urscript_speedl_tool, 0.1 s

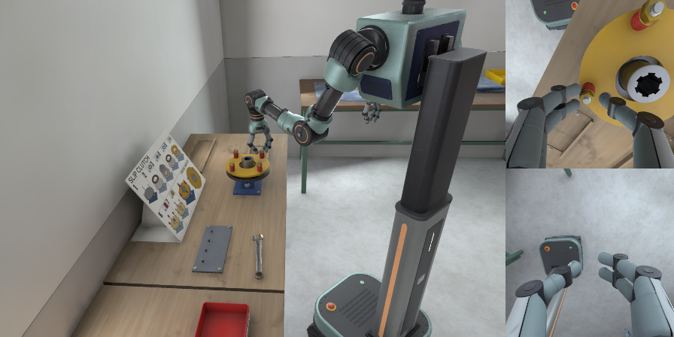R 537 659 1567, 0 100 0, 79 0 61, 22, tips 0 -20 145, 12 19 146, -12 19 147. L 5 701 1378, 6 100 1, -90 6 -43, 24, tips 0 21 145, 12 -19 146, -12 -21 146. Base. Camera 1699, -2 50 87, 100 4 0

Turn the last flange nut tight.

speedl(in_tool([0.000, 0.000, 0.000, 0.00, 0.00, 0.00]), a=5) # right
rq_move(211) # right
set_thumb([0.000, 0.000, 0.000]) # right
set_index([0.000, 0.000, 0.000]) # right
set_middle([0.000, 0.000, 0.000]) # right
speedl(in_tool([0.004, -0.002, 0.000, -0.02, -0.10, -2.15]), a=5) # left
rq_move(209) # left
set_thumb([0.000, 0.000, 0.000]) # left
set_index([0.000, 0.000, 0.000]) # left
set_middle([0.000, 0.000, 0.000]) # left
set_base([0.000, 0.000, 0.00])
